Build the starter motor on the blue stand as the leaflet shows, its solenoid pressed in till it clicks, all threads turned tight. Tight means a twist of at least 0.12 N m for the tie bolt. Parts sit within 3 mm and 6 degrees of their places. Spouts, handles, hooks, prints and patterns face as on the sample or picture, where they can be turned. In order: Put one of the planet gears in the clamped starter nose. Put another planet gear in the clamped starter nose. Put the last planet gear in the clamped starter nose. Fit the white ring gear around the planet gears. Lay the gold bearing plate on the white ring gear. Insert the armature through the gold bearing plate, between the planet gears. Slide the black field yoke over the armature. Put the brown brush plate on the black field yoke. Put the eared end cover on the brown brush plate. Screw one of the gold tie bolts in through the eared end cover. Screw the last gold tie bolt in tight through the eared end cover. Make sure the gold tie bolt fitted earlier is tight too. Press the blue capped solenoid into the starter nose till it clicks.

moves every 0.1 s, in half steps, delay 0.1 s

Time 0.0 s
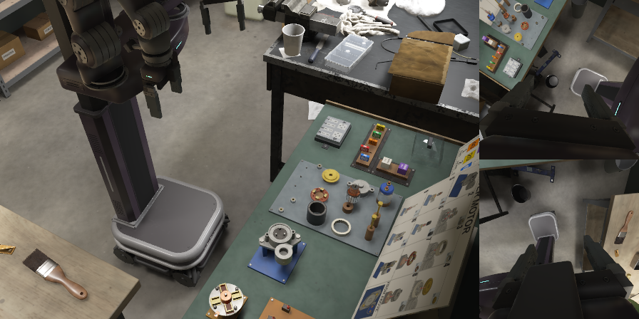C547 R449695482501600500460501408094e405599520 L483693560509590458403517515094e433598614

hold
B503499496
B512498487
R502500499 L502500499 B525495474
B537492460
B547488449
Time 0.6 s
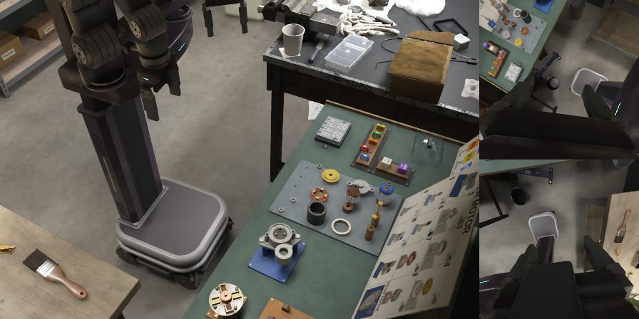C547 R448695477502600500455500411094e407599517 L487693553508590457403517520094e439598610

B555486440
B561484433
B564484429
B564483429
B562484431
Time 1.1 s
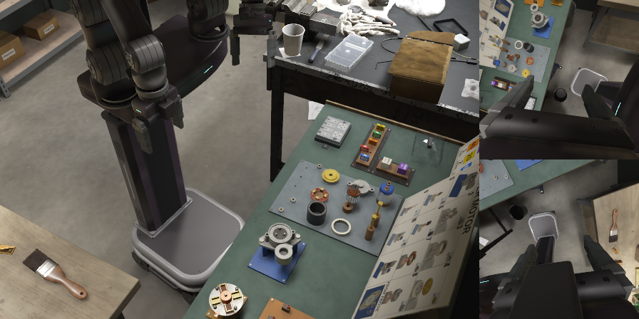C547 R449695448501600500436501423094e417599498 L504693512497590457411517541094e468598582

B558485436
B551487444
B543489453
B531493465
B520496478
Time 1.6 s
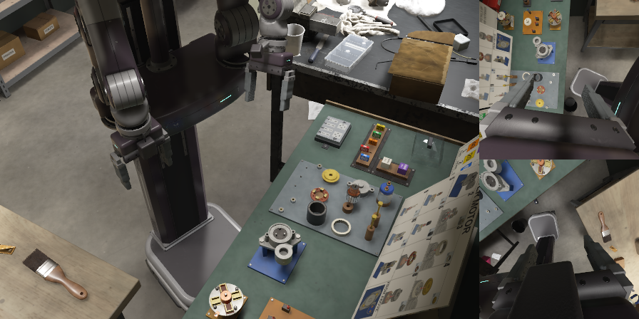C547 R443696422501600500421501438094e422599478 L510694473488591459421516559094e490598549

hold
hold
hold
hold
hold
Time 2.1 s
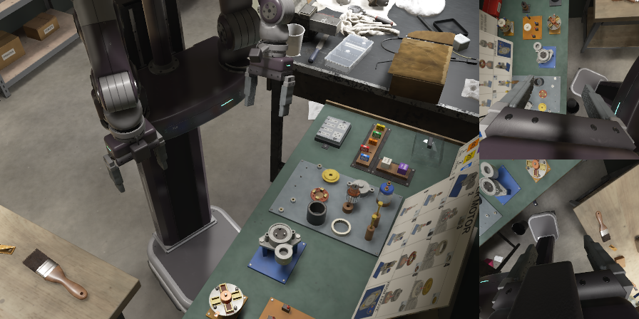C547 R441695421501600500420501440094e422599475 L510693471487590459423517561094e493598543

hold
hold
R499498503 L499498503
hold
hold
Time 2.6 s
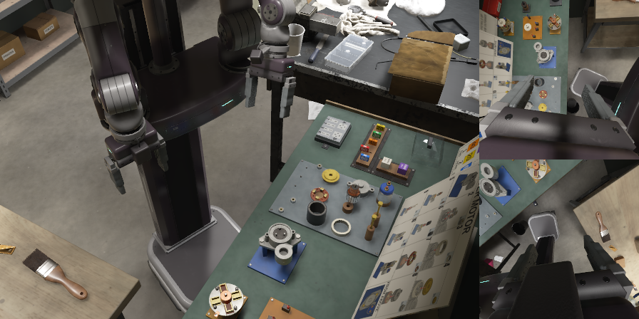C547 R442695420501600500420501440094e422599474 L510693470487590459423517561094e493598542

R497498499 L500502500
R484500495500508500500 L503516494499496503500
R465500490500516500500 L508536489497492506487
R445500487500526500500 L510568485494488510500
R431498486500530500500 L513594482493484513486
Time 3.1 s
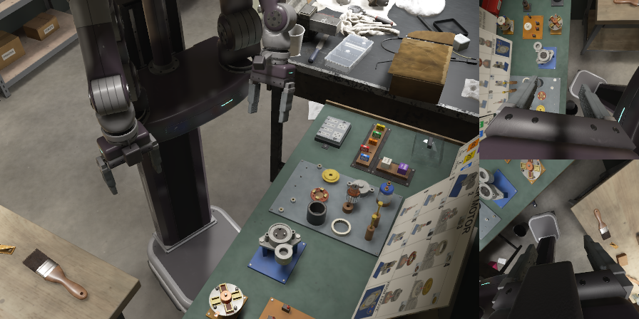C547 R437695418501600500415501447094e422599474 L511699468486589457420515558081e495598538

R437498489501528502500 L514606481493484513500
R453498494499520503500e496498497 L515610482492484511485e557564416
R475500500499512503500e496496497 L516610484494484510500e555574422
Re499496498 L517610486493484508486e551584431
L516612484493484508500
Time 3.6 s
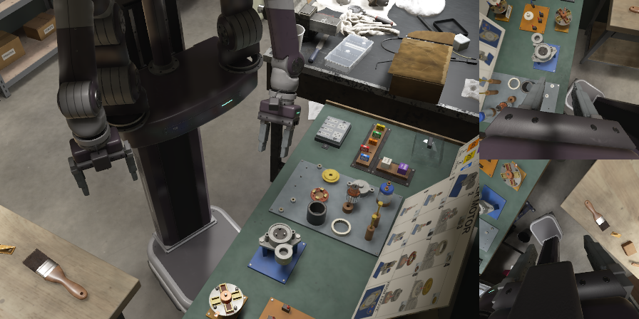C547 R425695416501600500407501464094e420599474 L514727463482585451411508546039e509611516

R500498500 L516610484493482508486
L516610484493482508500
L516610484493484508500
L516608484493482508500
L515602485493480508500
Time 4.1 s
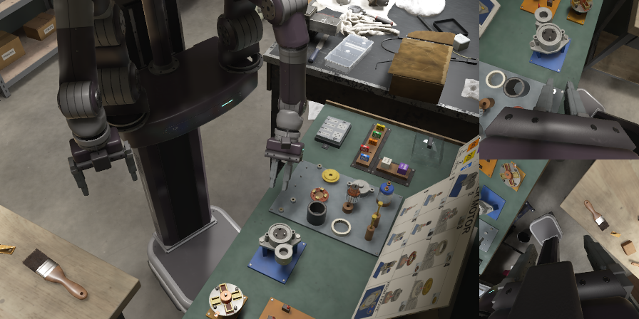C547 R425695416501600500407500464094e420598473 L518756458482581444405501532024e521638501

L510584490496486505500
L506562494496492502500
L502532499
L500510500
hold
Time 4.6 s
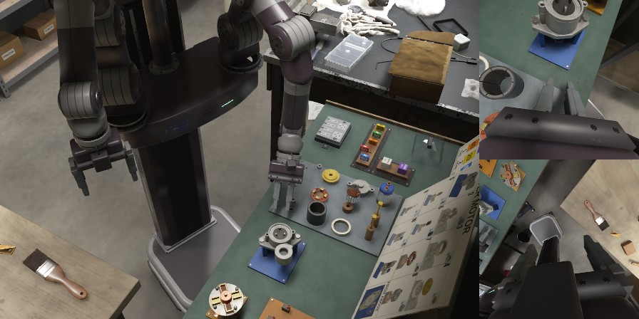C547 R425695416501600500407500463094e420598473 L520773456484579440403499524024e526658496

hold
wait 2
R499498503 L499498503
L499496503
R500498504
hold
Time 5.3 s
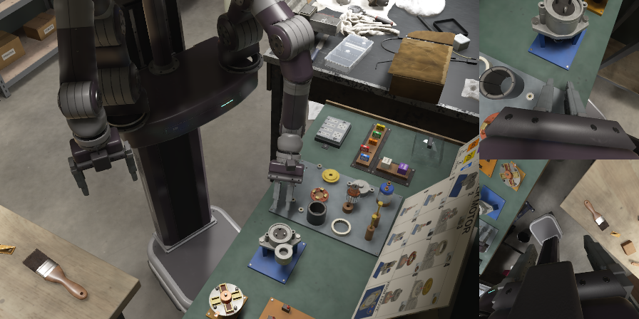C547 R425695416501600500407500464094e420598473 L520773456485579440403499523024e526658496

R499498503
hold
L503494505
L510482515
L524480528
L540490544502500499500
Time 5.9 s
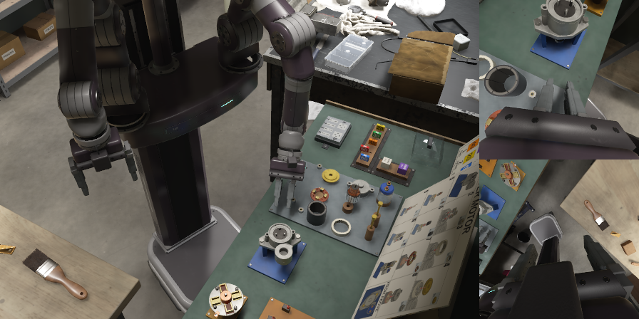C547 R425695416501600500407500463094e420598474 L521771458485579440403499523024e527657497

L542504548
L532514537
L517514523
hold
hold
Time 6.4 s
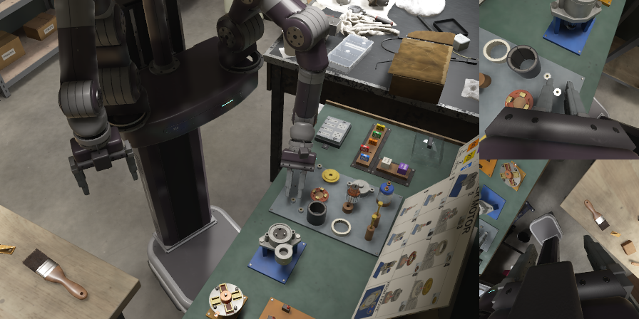C547 R425695416501600500407500464094e420598474 L529772466485579441403499524024e535657504

L500500500
hold
hold
L498510501499500498500
L497522499
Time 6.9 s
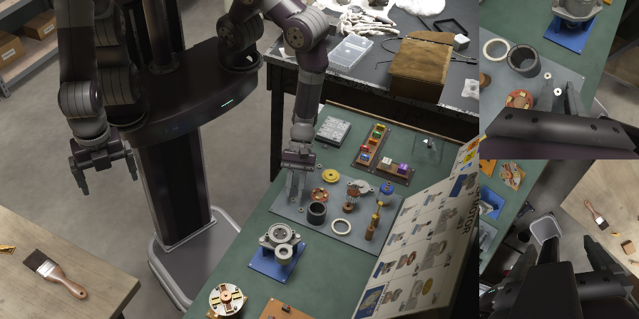C547 R425695416501600500407500463094e420598474 L529773466485579441403499524024e535658504

L497524499
L500518500
L499510503
hold
hold
